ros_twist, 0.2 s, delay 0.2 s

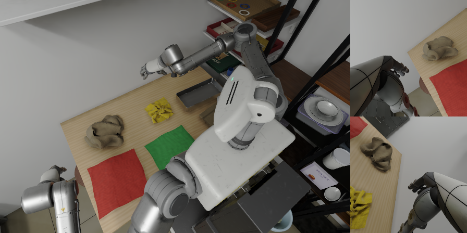R 667 -65 346, 36 -26 -89, 49 87 -6, 104, tips 9 -10 133, 25 112 135, 6 113 135, -11 113 131. L 391 550 270, 0 0 -100, -100 0 0, 104, tips 9 10 133, 25 -112 135, 7 -113 135, -11 -113 131. Base. Camera -38 294 1087, 45 -33 -83, -57 -82 2

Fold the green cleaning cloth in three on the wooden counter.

right_twist: {linear: {x: -0.217, y: -0.242, z: -0.082}, angular: {x: -0.08, y: 1.00, z: -1.53}}
right_gripper: {position: 0.104}
right_thumb: {thumb_x: 0.000, thumb_y: 0.000, thumb_z: 0.000}
right_index: {index_x: 0.000, index_y: 0.000, index_z: 0.000}
right_middle: {middle_x: 0.000, middle_y: 0.000, middle_z: 0.000}
right_ring: {ring_x: 0.000, ring_y: 0.000, ring_z: 0.000}
left_twist: {linear: {x: -0.001, y: 0.002, z: -0.001}, angular: {x: 0.00, y: 0.00, z: 0.00}}
left_gripper: {position: 0.104}
left_thumb: {thumb_x: 0.000, thumb_y: 0.000, thumb_z: 0.000}
left_index: {index_x: 0.000, index_y: 0.000, index_z: 0.000}
left_middle: {middle_x: 0.000, middle_y: 0.000, middle_z: 0.000}
left_ring: {ring_x: 0.000, ring_y: 0.000, ring_z: 0.000}
cmd_vel: {linear: {x: 0.000, y: 0.000}, angular: {z: 0.00}}
